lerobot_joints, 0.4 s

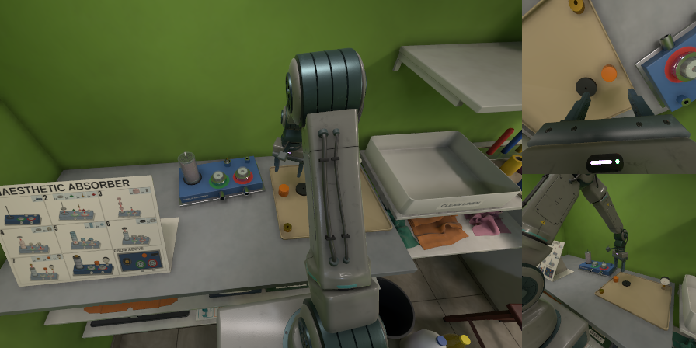R joints -3 35 -10 102 9 44 15, 572 -42 105, 0 1 -100, 45 89 1, 70. Torso joints 592. Base. Camera 2 139 723, 67 -10 -73, -15 -99 0
{"j1.pos": -2.6, "j2.pos": 34.5, "j3.pos": -10.0, "j4.pos": 102.3, "j5.pos": 8.9, "j6.pos": 43.7, "j7.pos": 15.0, "grip.pos": 63, "t1.pos": 592.2, "forward.pos": 0.0, "left.pos": 0.0, "turn_left.pos": 0.0}

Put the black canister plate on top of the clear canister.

{"j1.pos": 7.1, "j2.pos": 37.0, "j3.pos": -6.1, "j4.pos": 104.5, "j5.pos": 6.5, "j6.pos": 38.8, "j7.pos": -3.9, "grip.pos": 63, "t1.pos": 592.2, "forward.pos": 0.0, "left.pos": 0.0, "turn_left.pos": 0.0}
